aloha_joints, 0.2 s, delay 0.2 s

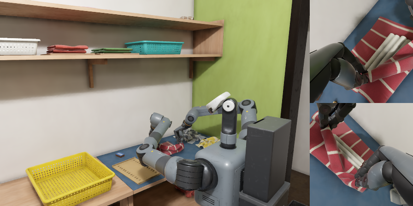R joints -50 131 47 95 -74 46 -154, 568 -292 81, -6 0 -100, 100 0 -6, 0, tips 15 38 125, 24 51 125, 6 51 125, -13 48 121. L joints 84 12 -56 66 59 -80 41, 646 -147 76, -15 3 -99, -89 43 15, 0, tips 17 -37 124, 24 -52 125, 6 -50 126, -13 -48 121. Torso joints 465. Base. Camera -389 834 663, 72 -67 -20, -69 -73 -2
[1.469, 0.216, -0.980, 1.153, 1.037, -1.392, 0.720, 0.00, 0.017, -0.037, 0.124, 0.024, -0.052, 0.125, 0.006, -0.050, 0.126, -0.013, -0.048, 0.121, -0.879, 2.278, 0.814, 1.652, -1.288, 0.801, -2.693, 0.00, 0.015, 0.038, 0.125, 0.024, 0.051, 0.125, 0.006, 0.051, 0.125, -0.013, 0.048, 0.121, 0.465, 0.000, 0.000, 0.000]

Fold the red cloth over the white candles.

[1.481, 0.189, -0.980, 1.083, 1.055, -1.377, 0.687, 0.00, 0.018, -0.054, 0.119, 0.023, -0.041, 0.121, 0.006, -0.043, 0.122, -0.013, -0.048, 0.121, -0.981, 2.393, 0.836, 1.452, -1.109, 0.825, -2.847, 0.00, 0.018, 0.056, 0.119, 0.023, 0.041, 0.121, 0.006, 0.046, 0.123, -0.013, 0.048, 0.121, 0.465, 0.000, 0.000, 0.000]
